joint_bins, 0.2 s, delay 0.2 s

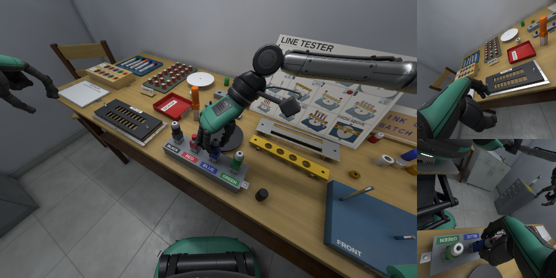R joints 109 46 -97 113 123 -61 -51, 393 -31 117, -1 -1 -100, -33 94 0, 19, tips 15 30 124, 24 63 125, 7 65 125, -9 40 62, -21 40 56. L joints 112 94 -84 109 92 -69 4, 485 425 206, 0 0 -100, -98 19 0, 47, tips 15 -16 124, 24 -77 125, 7 -78 126, -10 -40 66, -21 -39 60. Torso joints 188. Base. Camera 167 -3 428, 63 -2 -78, -3 -100 1

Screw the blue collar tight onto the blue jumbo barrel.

151 131 109 152 68 144 237 13 128 128 128 128 128 128 128 128 128 128 128 127 128 128 127 128 128 128 128 128 128 128 124 128 128 128 128 128 128 128 128 128 128 128 128 128 128 128 128 128 128 128
